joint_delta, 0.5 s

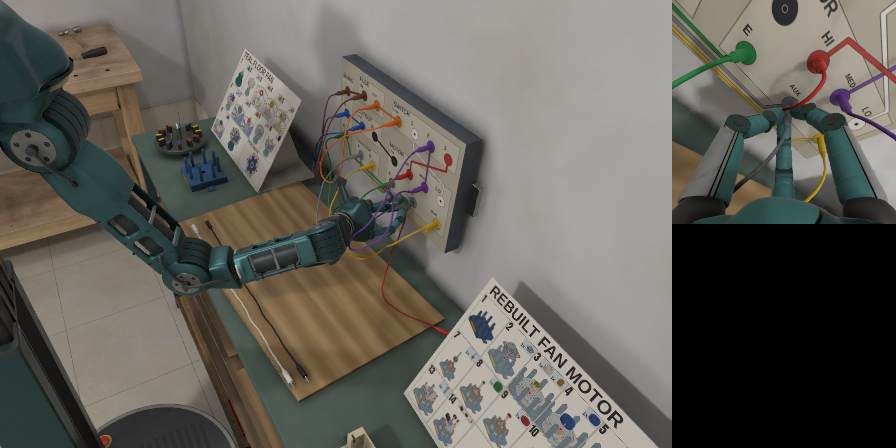R joints 24 24 85 64 -75 15, 694 -96 1056, 99 5 -13, 9 -93 34, 7, tips 0 -9 153, 15 9 155, -8 4 153. Torso joints 724. Base. Camera 121 -834 1766, 38 67 -63, 88 -48 2

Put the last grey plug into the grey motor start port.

R496510483499506495493t500502499i493496497m504497498 B500500500
